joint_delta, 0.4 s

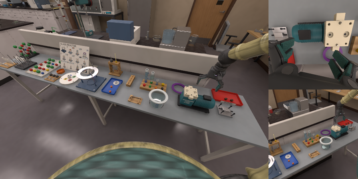R joints 153 36 -9 106 -40 -45 42, 652 -541 194, 0 -1 -100, 62 79 -1, 112. Torso joints 625. Base. Head 0 46. Camera 131 -2 695, 70 0 -72, 0 -100 0

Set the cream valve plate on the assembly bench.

R494476556563468523455501 B500500500
